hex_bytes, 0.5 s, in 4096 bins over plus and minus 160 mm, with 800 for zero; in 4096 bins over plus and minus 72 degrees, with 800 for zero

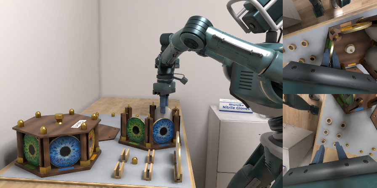R 126 168 1333, 1 100 0, -91 0 -41, 36. L 100 262 1151, 0 100 0, -58 0 -81, 6. Base. Camera 373, 0 17 99, 100 -1 0

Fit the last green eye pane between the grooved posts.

800800800800800800AB97FD801864800800800FF3800800800
